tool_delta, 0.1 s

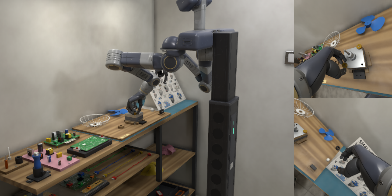R 88 434 2171, 0 100 0, -94 0 35, 29, tips 15 25 124, 24 69 125, 6 69 125, -10 41 66, -21 39 59. L -80 566 1903, 1 100 0, 99 -1 -16, 17, tips 9 -31 123, 24 -65 125, 6 -63 124, -10 -43 56, -22 -42 51. Base. Camera 1476, 0 24 97, 100 2 0

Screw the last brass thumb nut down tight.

R499500500500500500501t500500500i500500501m500500500r500500500l499500500 L500500500500500459499t500499500i500500500m500500500r500501500l500500500 B500500500
